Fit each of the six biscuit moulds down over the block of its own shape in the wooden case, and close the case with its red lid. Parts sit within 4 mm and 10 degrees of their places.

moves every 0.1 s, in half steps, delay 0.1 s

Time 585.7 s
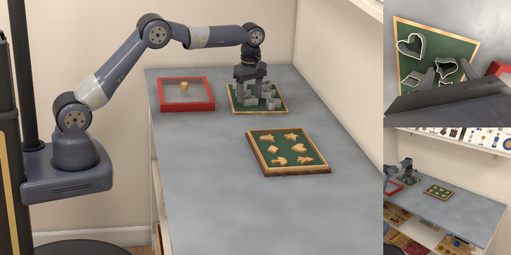C525 R552705757500600500417500444066e473636729

hold
R500498500500500500480
hold
R498500498
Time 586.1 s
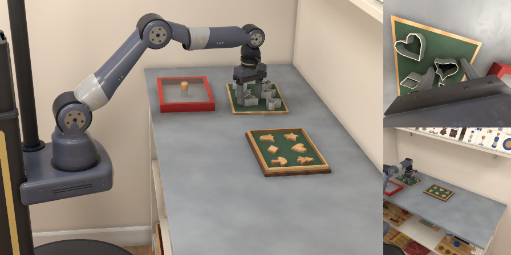C525 R553706757500600500417500444064e473636729

hold
hold
hold
R500484500
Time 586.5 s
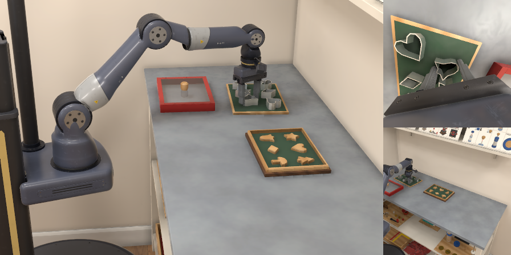C525 R552706757500600500417500444052e473636729

R499466496500500498490
R500442474500504498500
R503430447500510500500
R507444412500516502500
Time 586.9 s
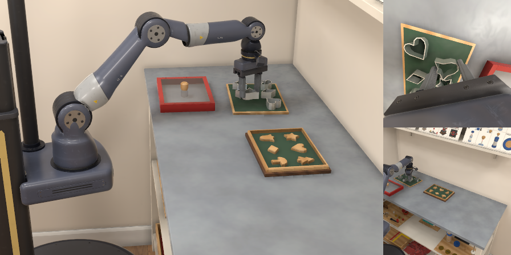C525 R553697753501600500416501445052e472635728

R511468385500522502500
R511486374500524500500
R509494371500526500500
R509498373500528500500
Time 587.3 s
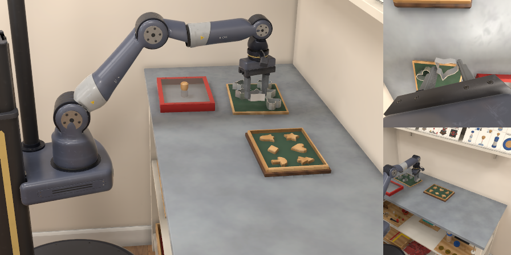C525 R556691728500600501408500460052e472633718

R511500372498528500500
R511502372498526500500
R510506377500522500500
R509516395500516498500
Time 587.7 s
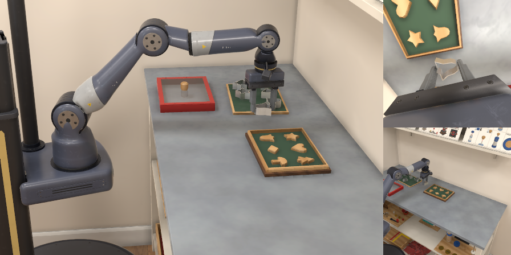C525 R559692700500600500402500480052e474634706

R507528420498512500500
R504532451498506500500
R501530480
R497522496
